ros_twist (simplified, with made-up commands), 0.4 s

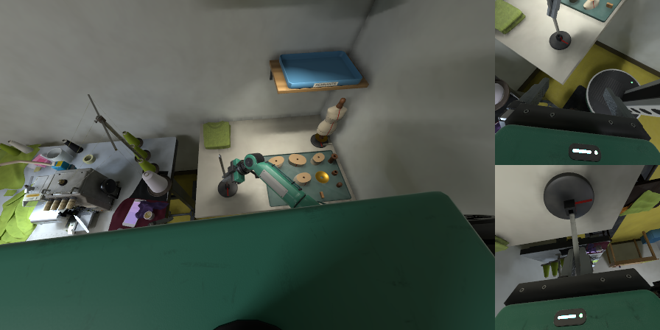R 495 54 137, 2 71 -71, -100 2 0, 10. L 248 254 206, 39 -54 -74, -89 -42 -16, 110. Base. Camera 118 -23 916, 49 -5 -87, -12 -99 -1

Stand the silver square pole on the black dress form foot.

right_twist: {linear: {x: 0.003, y: 0.006, z: -0.011}, angular: {x: -0.02, y: 0.00, z: -0.02}}
right_gripper: {position: 0.000}
left_twist: {linear: {x: 0.000, y: 0.000, z: 0.000}, angular: {x: 0.00, y: 0.00, z: 0.00}}
left_gripper: {position: 0.110}
cmd_vel: {linear: {x: 0.000, y: 0.000}, angular: {z: 0.000}}
